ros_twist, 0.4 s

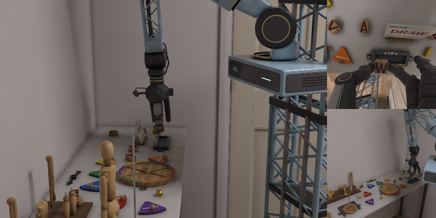R 342 -396 101, -5 2 -100, -40 -92 0, 31, tips 0 -29 176, 30 94 176, 0 25 178, -30 95 176. Camera 947 1396 647, -32 -92 -25, -94 33 -1

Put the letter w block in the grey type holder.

twist: {linear: {x: -0.012, y: 0.013, z: -0.080}, angular: {x: 0.00, y: 0.00, z: -0.02}}
gripper: {position: 0.016}
thumb: {thumb_x: 0.000, thumb_y: 0.000, thumb_z: 0.000}
index: {index_x: 0.000, index_y: 0.000, index_z: 0.000}
middle: {middle_x: 0.000, middle_y: 0.000, middle_z: 0.000}
ring: {ring_x: 0.000, ring_y: 0.000, ring_z: 0.000}
